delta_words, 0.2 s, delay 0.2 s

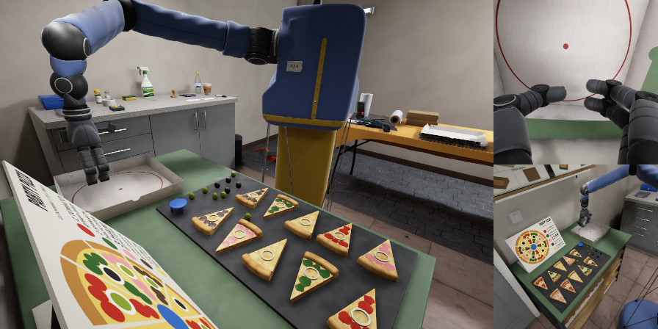R -441 324 603, 1 100 -3, 70 -3 -72, 27, tips 0 -25 158, 15 24 160, -15 24 160. Base. Camera 394, 1 41 91, 100 -2 0

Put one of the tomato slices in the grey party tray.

R right 106 near 26 tipaway 0 open 1t500500500i500500500m500500500 B500500500
